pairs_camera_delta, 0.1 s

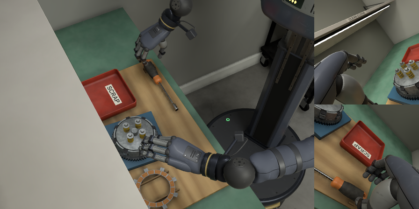R -16 -160 1349, -3 52 86, -88 39 -26, 42, tips 15 18 124, 22 75 125, 4 76 125, -12 76 122, -27 78 109. L 15 130 1044, -56 23 80, 71 62 32, 96, tips 15 12 123, 21 -106 124, 4 -106 125, -13 -107 122, -28 -104 102. Base. Camera 1117, 0 -57 -82

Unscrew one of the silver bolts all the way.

R: position x=+0 y=-3 z=-4 grip=-1 thumb thumb_x=+0 thumb_y=+0 thumb_z=+0 index index_x=+0 index_y=+0 index_z=+0 middle middle_x=+0 middle_y=+1 middle_z=+0 ring ring_x=+0 ring_y=+0 ring_z=+0 little little_x=+0 little_y=+0 little_z=+0 | L: position x=+0 y=+0 z=+0 | base forward=+0 left=+0 turn_left=+0.0
